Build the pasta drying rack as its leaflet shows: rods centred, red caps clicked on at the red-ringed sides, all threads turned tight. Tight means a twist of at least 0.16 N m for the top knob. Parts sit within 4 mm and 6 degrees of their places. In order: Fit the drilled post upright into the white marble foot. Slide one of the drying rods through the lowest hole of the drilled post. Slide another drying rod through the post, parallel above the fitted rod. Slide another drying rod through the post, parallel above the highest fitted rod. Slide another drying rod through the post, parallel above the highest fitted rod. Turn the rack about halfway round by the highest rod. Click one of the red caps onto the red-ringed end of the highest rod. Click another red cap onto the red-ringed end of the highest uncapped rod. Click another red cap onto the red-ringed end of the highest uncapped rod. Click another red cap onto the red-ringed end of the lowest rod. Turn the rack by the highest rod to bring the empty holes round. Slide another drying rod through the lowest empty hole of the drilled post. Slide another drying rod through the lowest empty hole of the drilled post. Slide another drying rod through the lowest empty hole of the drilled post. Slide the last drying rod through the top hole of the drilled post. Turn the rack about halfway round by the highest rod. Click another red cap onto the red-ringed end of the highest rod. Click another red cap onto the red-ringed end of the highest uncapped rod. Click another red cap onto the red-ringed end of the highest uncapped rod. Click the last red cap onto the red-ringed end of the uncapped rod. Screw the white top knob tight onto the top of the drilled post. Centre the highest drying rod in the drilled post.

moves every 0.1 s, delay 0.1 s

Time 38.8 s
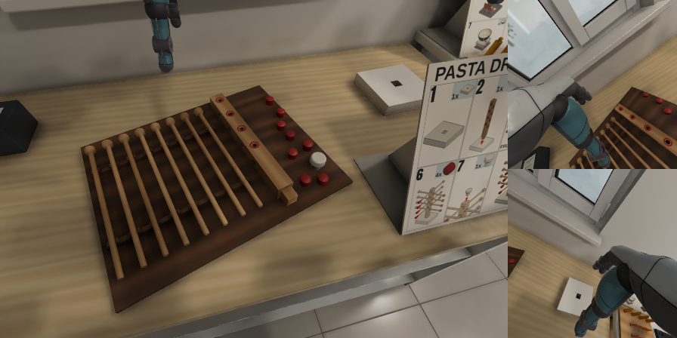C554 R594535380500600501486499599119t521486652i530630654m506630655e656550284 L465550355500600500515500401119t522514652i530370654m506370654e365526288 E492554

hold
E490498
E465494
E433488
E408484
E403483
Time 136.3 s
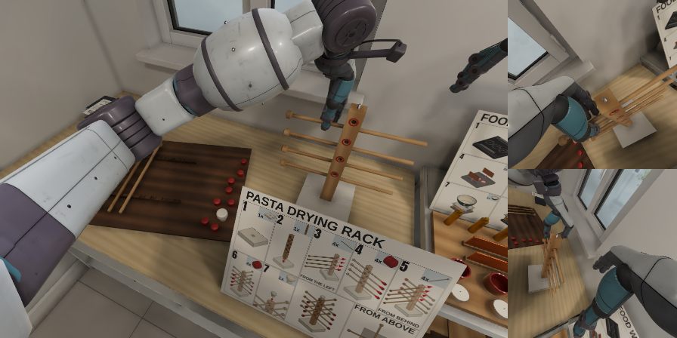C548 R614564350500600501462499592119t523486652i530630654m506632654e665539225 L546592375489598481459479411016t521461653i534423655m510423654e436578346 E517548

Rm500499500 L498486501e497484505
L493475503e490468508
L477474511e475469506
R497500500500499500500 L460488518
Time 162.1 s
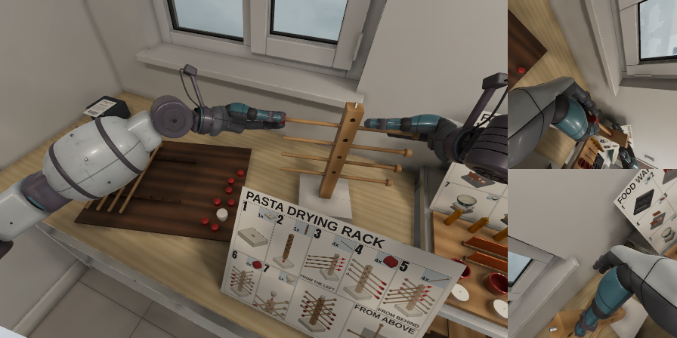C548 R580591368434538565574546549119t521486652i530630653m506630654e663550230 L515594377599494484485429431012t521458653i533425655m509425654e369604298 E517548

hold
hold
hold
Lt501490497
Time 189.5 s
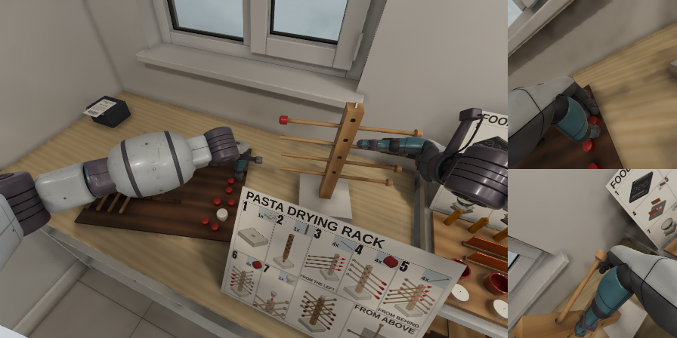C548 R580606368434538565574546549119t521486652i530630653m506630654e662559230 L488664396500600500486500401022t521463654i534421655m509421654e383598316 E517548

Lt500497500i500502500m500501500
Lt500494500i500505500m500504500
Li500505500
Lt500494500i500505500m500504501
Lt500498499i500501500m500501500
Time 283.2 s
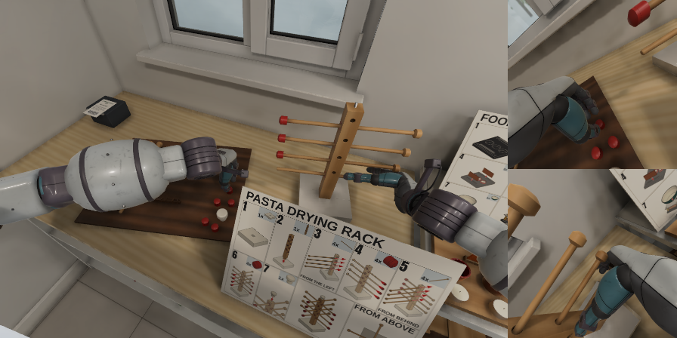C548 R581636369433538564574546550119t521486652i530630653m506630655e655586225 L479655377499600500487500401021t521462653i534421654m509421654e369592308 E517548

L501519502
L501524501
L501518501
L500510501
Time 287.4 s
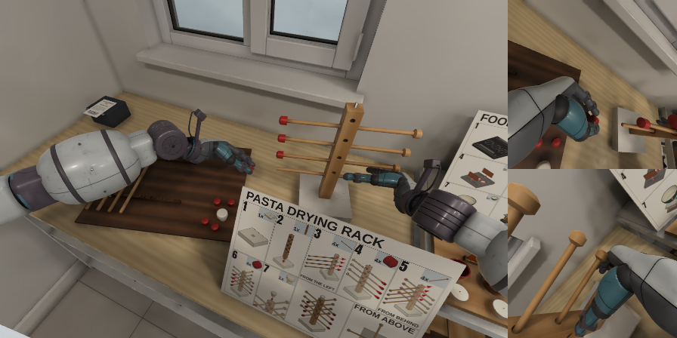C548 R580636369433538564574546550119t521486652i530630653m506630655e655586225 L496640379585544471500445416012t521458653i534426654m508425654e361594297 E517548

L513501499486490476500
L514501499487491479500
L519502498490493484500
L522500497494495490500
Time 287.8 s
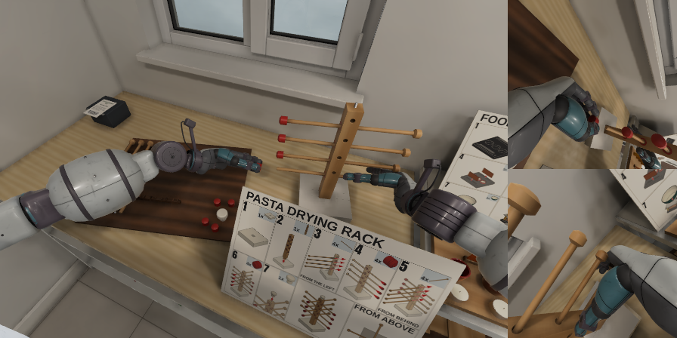C548 R580636369433538564574546550119t521486652i530630653m506630655e655586225 L501638379597510479491432428012t521458653i534426654m508425654e364603292 E517548

L522501496e510509504
L516500497
hold
hold
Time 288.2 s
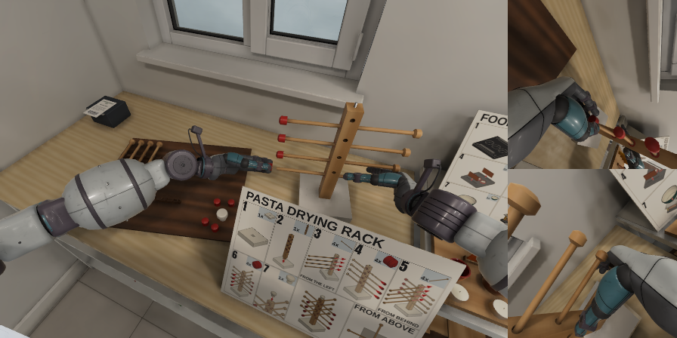C548 R580636369433538564574546550119t521486652i530630653m506630655e655586225 L509638378599500483488429431012t521458653i534426654m508425654e368608292 E517548

hold
L500500500
hold
hold
hold
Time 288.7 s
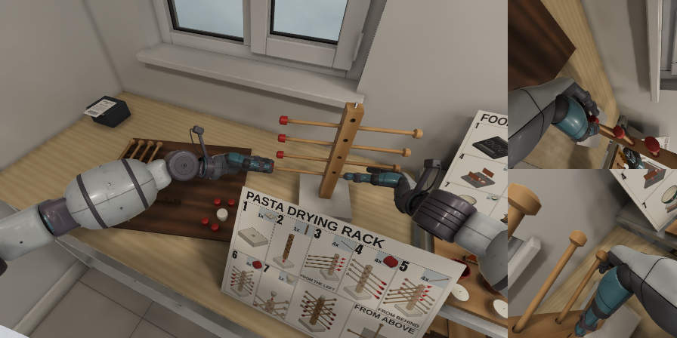C548 R580636369433538564574546550119t521486652i530630653m506630655e655586225 L510638378599500483488429431012t521458653i534426654m508425654e368608292 E517548

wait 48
L500500499
L502499497500498502500
R499500500 L503498495501496504500
L506497494501495504500
R499500500 L507497495501496502500e500498502
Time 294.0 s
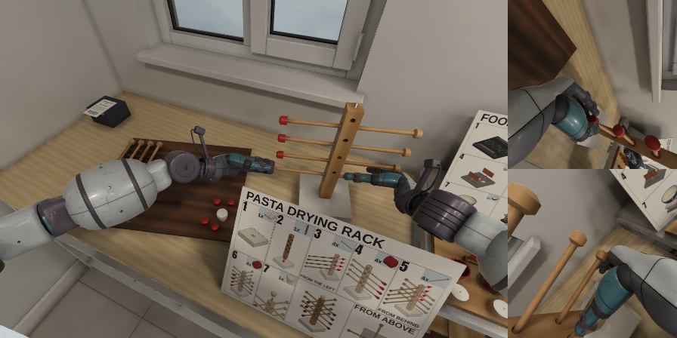C548 R580636369433538564574546550119t521486652i530630653m506630655e655586225 L511638377599503485492429430012t521458653i534426654m508425654e367607293 E517548

L508500498
L507502501500501499500
L506504503499502498500
L505504503499502497500
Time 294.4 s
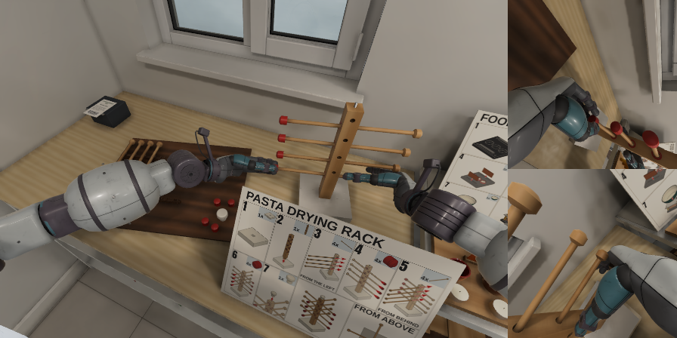C548 R580636369433538564574546550119t521486652i530630653m506630655e655586225 L513637376599505488495429430012t521458653i534426654m508425654e368607294 E517548

hold
hold
hold
L500500500
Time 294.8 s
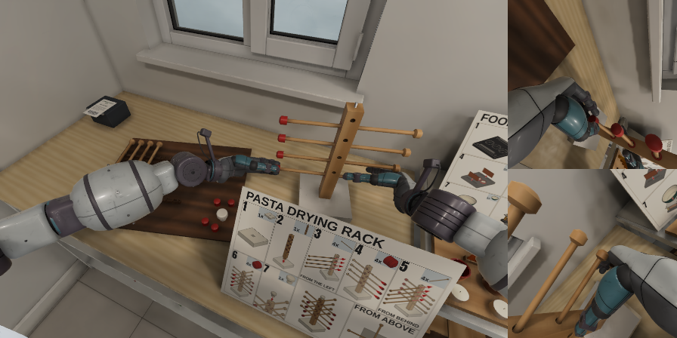C548 R580636369433538564574546550119t521486652i530630653m506630655e655586225 L515638377599502486492429430012t521458653i534426654m508425654e369608294 E517548

hold
hold
Lt502491497i498505498
hold
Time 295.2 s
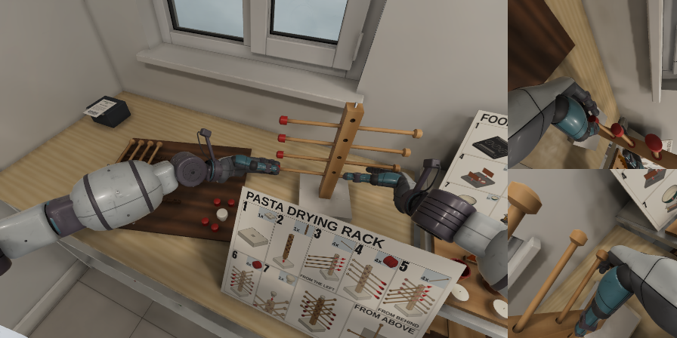C548 R580636369433538564574546550119t521486652i530630653m506630655e655586225 L515638377599502486492429430012t521458653i534426654m508425654e369608294 E517548

hold
hold
hold
hold
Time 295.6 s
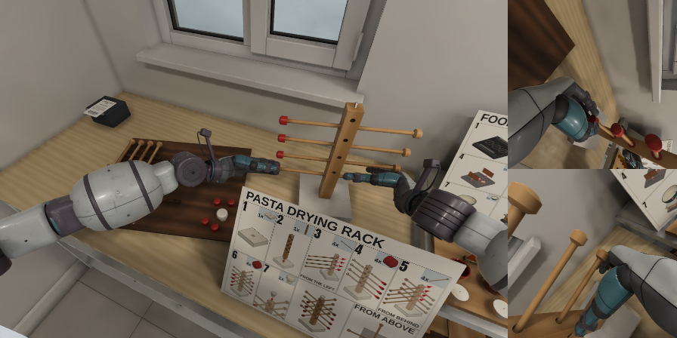C548 R580636369433538564574546550119t521486652i530630653m506630655e655586225 L515638377599502486492429430012t521458653i533425654m508425654e369608294 E517548

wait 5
Lt500491498
hold
hold
hold
hold
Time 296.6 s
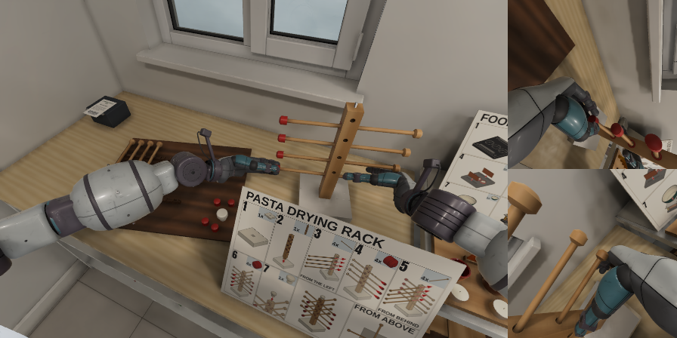C548 R580636369433538564574546550119t521486652i530630653m506630655e655586225 L515638377599502486492429430012t521458653i533425654m508425654e369608294 E517548

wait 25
Lt499491497i499504499
hold
hold
hold
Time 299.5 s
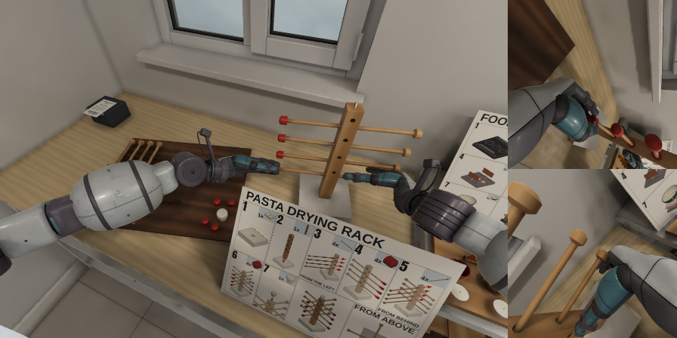C548 R580636369433538564574546550119t521486652i530630653m506630655e655586225 L515638377599502486492429430012t520458653i533425654m508425654e369608294 E517548

hold
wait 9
Lt501492498i500505499
hold
hold
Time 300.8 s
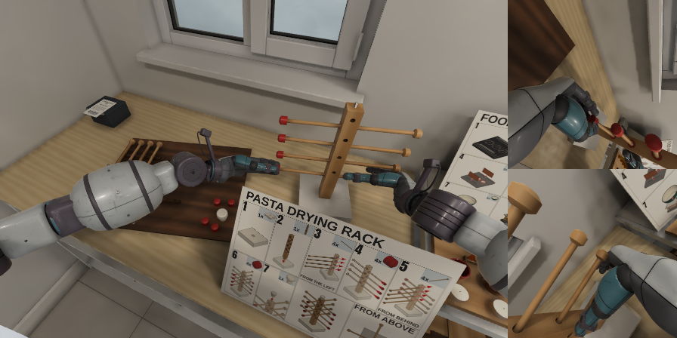C548 R580636369433538564574546550119t521486652i530630653m506630655e655586225 L515638377599502486492429430012t520458652i533425654m508425654e369608294 E517548

hold
hold
Lt501495499i499502499m500502499
Lt500499500i500501500m500501500
Lt500501500i500499500m500499500
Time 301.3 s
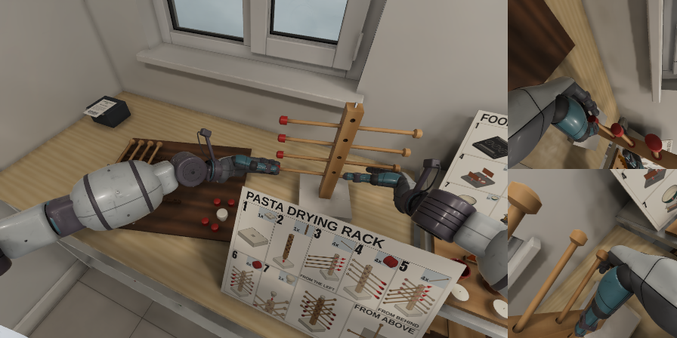C548 R580636369433538564574546550119t521486652i530630653m506630655e655586225 L515638377599502486492429430012t520458653i534426655m508425654e369608294 E517548

hold
Lt500501500i500499500m500499500
Lt500501500i500498500m500499500
Lt500503500i500497500m500497500
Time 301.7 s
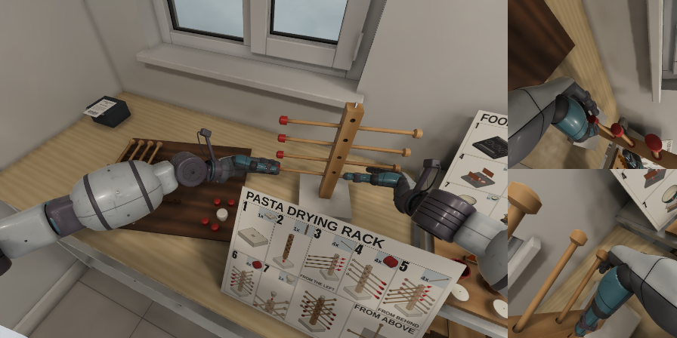C548 R580636369433538564574546550119t521486652i530630653m506630655e655586225 L515638377599502486492429430015t520460653i534424655m508423654e369608294 E517548

Li500496500m500496500
Li500498500m500498500
Lt501501500i500499500
L498500501
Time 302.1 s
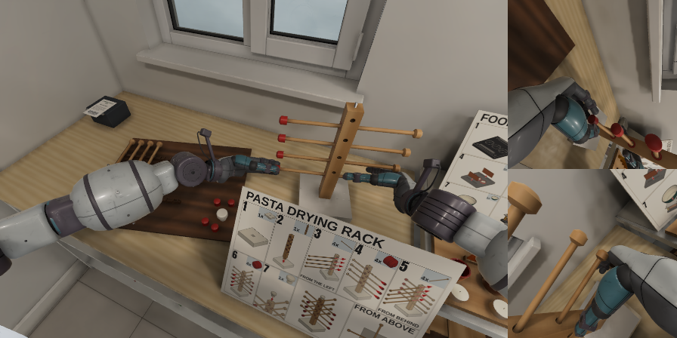C548 R580636369433538564574546550119t521486652i530630653m506630655e655586225 L515638377599502486492429430021t519462653i534421655m508420654e369608294 E517548

L493500501
L489500502500501500500t501501500m501500500
L488501502500503499500
L491500503
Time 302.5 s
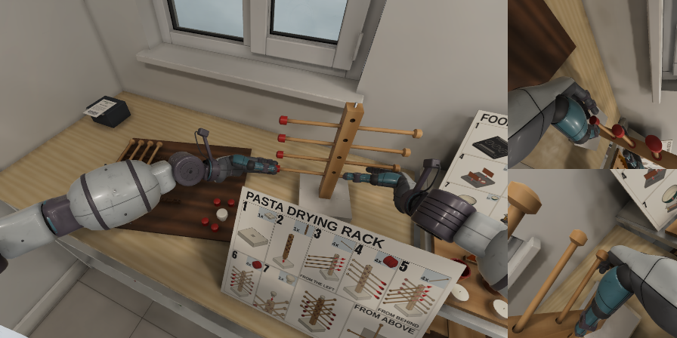C548 R580636369433538564574546550119t521486652i530630653m506630655e655586225 L512638377599502486492429430022t520463653i534421655m509420654e368607294 E517548

hold
L499500501
hold
Lt500498500i499504500m500503500
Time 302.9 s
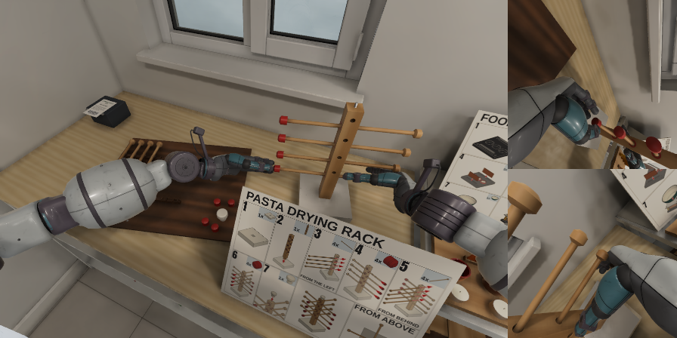C548 R580636369433538564574546550119t521486652i530630653m506630655e655586225 L510638378599501484489429430022t521464653i534421655m509420654e367606293 E517548

Lt500496500i499505500m500505500
Li500506500
Lt500496500i500506500m500505500
Lt500497500i500506500m500505500
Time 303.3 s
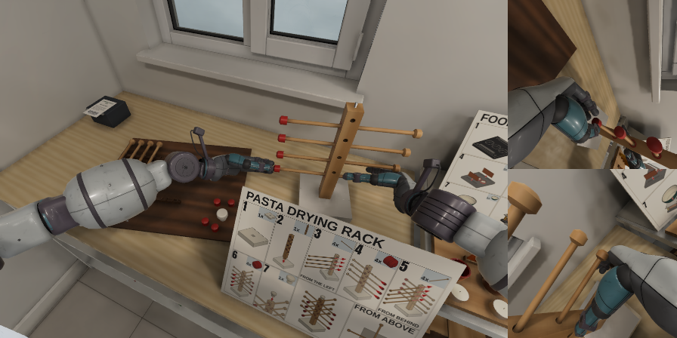C548 R580636369433538564574546550119t521486652i530630653m506630655e655586225 L510638378599501484489429431015t521461653i533425655m509424654e367606293 E517548

Lt500497500i500506500m500505500
Lt500497500i500506500m500505500
Lt500496500i500505499m500505500
Lt500496500m500505500
